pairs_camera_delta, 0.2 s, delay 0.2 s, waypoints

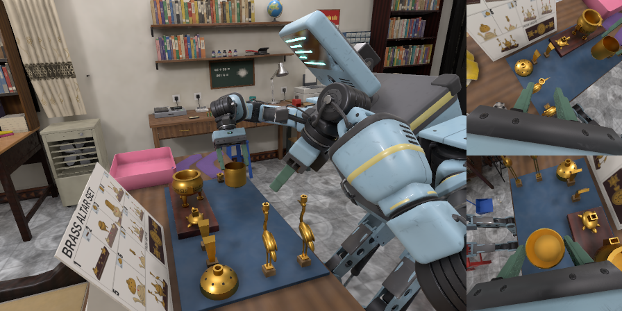R 5 31 939, 20 96 -19, -96 15 -25, 76. L 104 56 610, -46 71 54, 47 -32 82, 40. Base. Camera 533, -5 -94 -34

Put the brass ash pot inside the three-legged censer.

R: position x=-93 y=-59 z=+8 rotation rx=+0.3 ry=+0.4 rz=+0.5 grip=-10 | L: position x=+0 y=+0 z=+0 | base forward=+0 left=+0 turn_left=+0.0
